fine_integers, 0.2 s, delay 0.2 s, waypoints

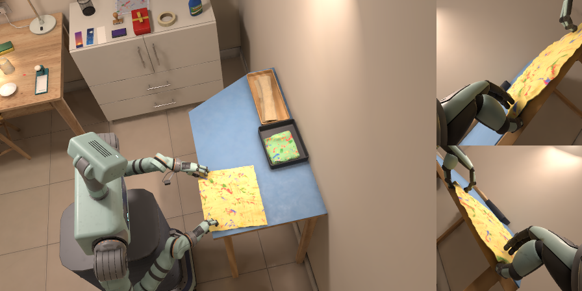R 403 -77 9, 47 24 -85, 76 38 53, 27, tips 13 18 104, 18 58 105, 3 59 105. L 406 175 9, 52 -11 -85, -83 18 -53, 28, tips 13 -19 104, 18 -59 105, 4 -60 105. Base. Camera 462 -683 1616, 2 53 -85, 98 -18 -9
40317,-7699,912,14503,23621,6758,2743,1267,1820,10395,1771,5786,10511,313,5861,10502,40587,17507,937,-17163,21179,-6100,2830,1278,-1854,10417,1797,-5929,10518,367,-5959,10518,0,0,0

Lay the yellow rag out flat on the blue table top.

40101,-7825,2008,14407,23703,6758,2271,1266,1939,10495,1772,5883,10496,309,5862,10551,40336,17615,2035,-17147,21171,-6098,2185,1246,-1970,10471,1800,-5954,10553,381,-5895,10535,70,-18,0
